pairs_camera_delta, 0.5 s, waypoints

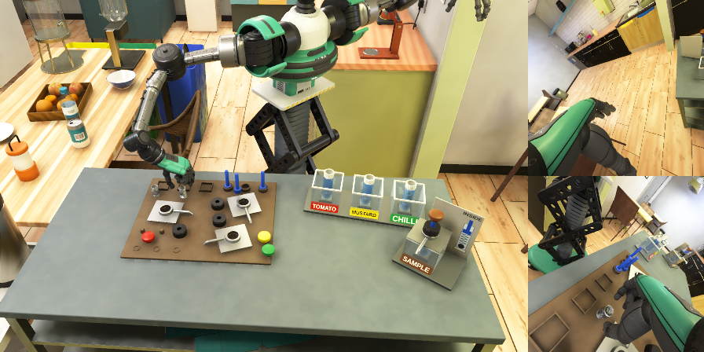R -270 26 1416, 1 78 63, 98 -13 15, 27, tips 15 17 124, 15 76 125, 6 43 74, -10 40 66, -22 39 60. L 682 -555 1477, 1 77 64, -65 -48 59, 96, tips 15 12 123, 21 -106 124, 4 -106 125, -13 -107 122, -28 -104 102. Base. Camera 985, -1 -77 -64

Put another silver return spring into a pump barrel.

R: position x=+0 y=+17 z=+14 rotation rx=+0.0 ry=+0.2 rz=-0.1 grip=-11 thumb thumb_x=+0 thumb_y=+8 thumb_z=+0 index index_x=+0 index_y=-8 index_z=+0 middle middle_x=+0 middle_y=+0 middle_z=+0 ring ring_x=+0 ring_y=+0 ring_z=+0 little little_x=+0 little_y=+0 little_z=+0 | L: position x=+0 y=+0 z=+0 | base forward=+0 left=+0 turn_left=+0.1
